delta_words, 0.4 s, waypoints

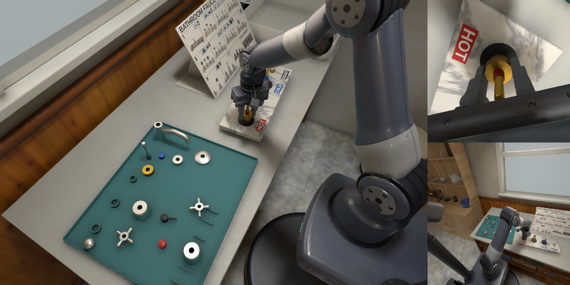R 104 677 618, -1 100 0, -95 -1 -32, 35. Base. Camera 749, -1 81 59, 100 2 0

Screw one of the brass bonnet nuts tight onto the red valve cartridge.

R right 1 down 1 cw 29 close 35
